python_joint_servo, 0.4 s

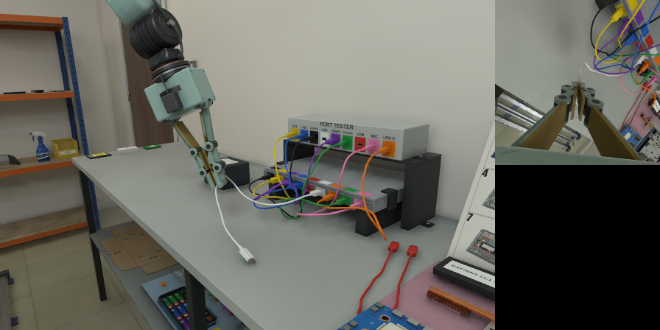R joints 18 23 128 -46 17 -12, 641 -271 124, 21 -29 -93, 56 -75 36, 2. Torso joints 22. Camera 268 -917 343, 56 79 -25, 81 -59 -4
arm.servo_j([0.312, 0.407, 2.226, -0.801, 0.293, -0.206])
arm.gripper.move(0.002)
torso.move(0.022)

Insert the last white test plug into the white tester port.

arm.servo_j([0.285, 0.431, 2.295, -1.285, 0.237, 0.256])
arm.gripper.move(0.000)
